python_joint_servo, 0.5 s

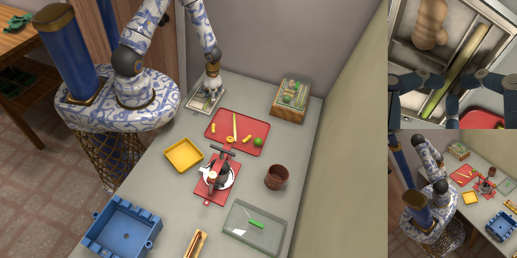R joints -70 49 -35 126 68 26 -5, 346 223 18, 3 -1 -100, 97 -25 4, 23, tips 0 -20 132, 17 10 133, -17 10 133. Torso joints 590. Base. Camera 446 -669 882, -13 61 -78, 98 21 0
arm.servo_j([-1.229, 0.855, -0.615, 2.192, 1.186, 0.452, -0.094])
arm.gripper.move(0.023)
arm.move_thumb(0.000, -0.020, 0.132)
arm.move_index(0.017, 0.010, 0.133)
arm.move_middle(-0.017, 0.010, 0.133)
torso.move(0.590)
base.move(0.000, 0.000, 0.000)

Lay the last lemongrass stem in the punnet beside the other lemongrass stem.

arm.servo_j([-1.169, 0.749, -0.770, 2.187, 0.982, 0.580, -0.214])
arm.gripper.move(0.024)
arm.move_index(0.018, 0.011, 0.133)
arm.move_middle(-0.018, 0.010, 0.133)
